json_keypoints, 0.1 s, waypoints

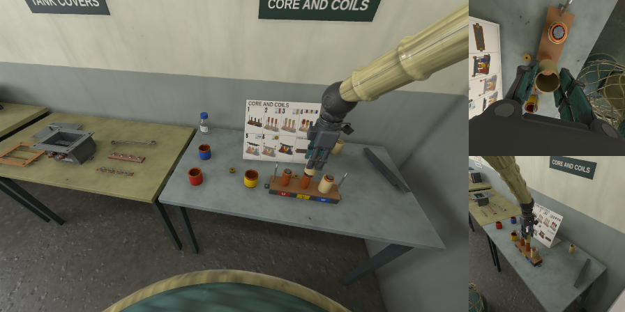R 638 -179 185, 0 0 -100, -100 0 0, 39. Base. Camera 131 14 640, 72 13 -68, 18 -98 0
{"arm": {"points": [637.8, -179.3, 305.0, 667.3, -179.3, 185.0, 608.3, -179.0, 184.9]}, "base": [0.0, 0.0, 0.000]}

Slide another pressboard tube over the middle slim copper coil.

{"arm": {"points": [637.3, -178.7, 297.7, 666.4, -177.8, 177.8, 609.1, -177.6, 177.6]}, "base": [0.3, 0.0, 0.000]}
